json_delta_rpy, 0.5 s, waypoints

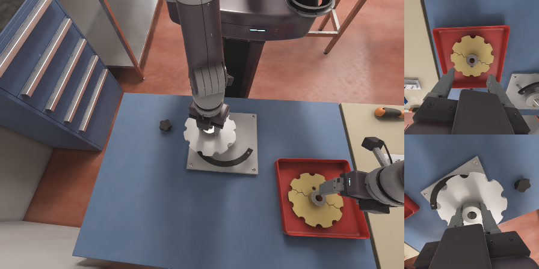R 417 -6 993, 1 0 -100, -15 -99 0, 42. L 521 366 993, 0 0 -100, 0 -100 0, 76. Base. Camera 649 60 1498, -37 -15 -92, -25 97 -6

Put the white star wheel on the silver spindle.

{"right": {"position": {"x": -26.1, "y": 44.1, "z": -6.2}, "rotation": {"roll": 0.2, "pitch": 0.1, "yaw": 18.0}, "grip": 0.01}, "left": {"position": {"x": -0.2, "y": -0.2, "z": 0.1}, "rotation": {"roll": 0.0, "pitch": -0.1, "yaw": 0.0}}}
